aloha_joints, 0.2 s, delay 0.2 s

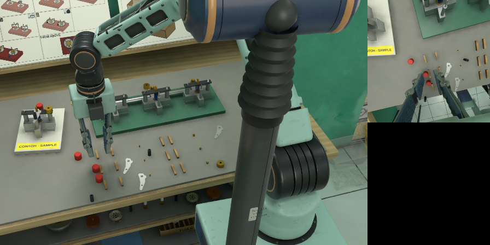R joints -3 43 58 104 -42 58 74, 370 341 81, -1 0 -100, 7 -100 0, 30. Torso joints 300. Camera -565 379 979, 72 -20 -66, -24 -97 2
[-0.055, 0.750, 1.004, 1.815, -0.739, 1.014, 1.290, 0.22, 0.300]

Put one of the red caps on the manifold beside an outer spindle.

[-0.114, 0.786, 0.967, 1.833, -0.783, 0.961, 1.365, 0.22, 0.299]
